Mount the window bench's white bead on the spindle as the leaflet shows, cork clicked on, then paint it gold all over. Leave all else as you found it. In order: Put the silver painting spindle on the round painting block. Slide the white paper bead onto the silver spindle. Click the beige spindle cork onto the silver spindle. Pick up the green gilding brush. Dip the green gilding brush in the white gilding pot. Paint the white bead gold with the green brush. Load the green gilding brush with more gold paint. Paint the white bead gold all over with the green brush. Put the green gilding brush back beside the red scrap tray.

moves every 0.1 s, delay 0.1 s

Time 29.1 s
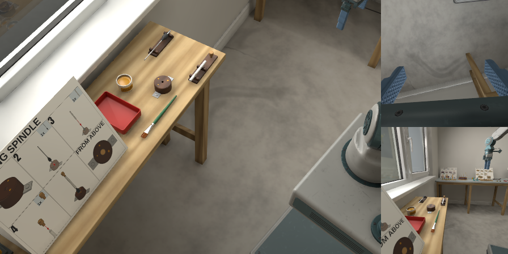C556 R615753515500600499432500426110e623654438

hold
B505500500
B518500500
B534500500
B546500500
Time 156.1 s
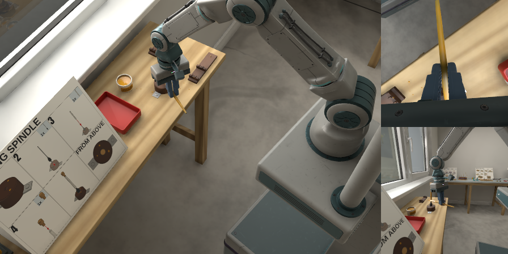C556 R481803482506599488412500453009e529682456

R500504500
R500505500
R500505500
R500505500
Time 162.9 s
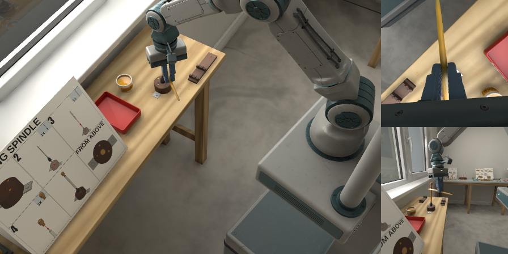C556 R479784481505599487406500466009e536674450

R500506500
R500506500
R500505500
R499503500
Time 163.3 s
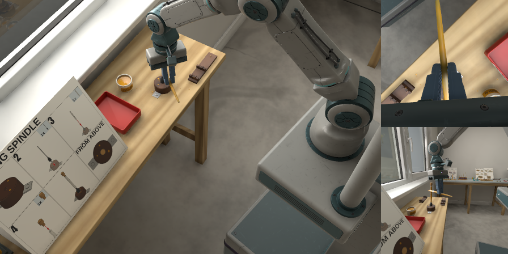C556 R478786481505599487406500466009e535675451

R499501499
R498500499
hold
R498500500
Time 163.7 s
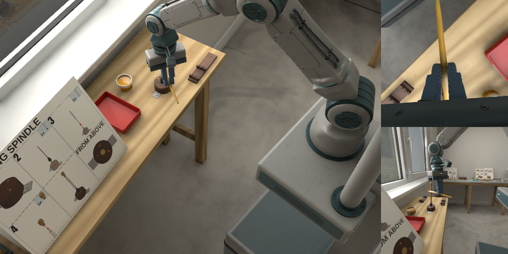C556 R478787481505599487406500466009e534675451

R498500499
R498500499
R498500499
R498499499
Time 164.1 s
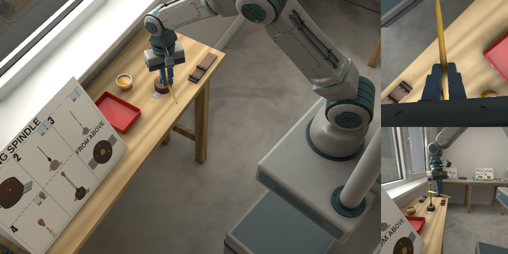C556 R477787481505599487406500466009e534676450

R497499499500501500500
R494499498500504500500
R490498498500508500500
R487497498500510500500
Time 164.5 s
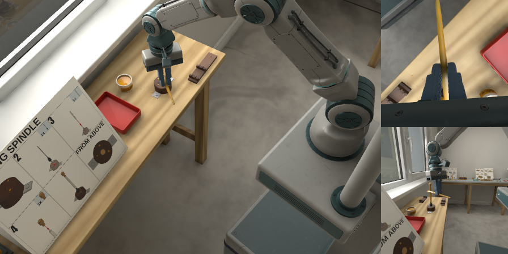C556 R474786480504599487404500472009e532677450

R486497499499512500500
R484496500499515500500
R483495501500517500500
R482495502500519501500
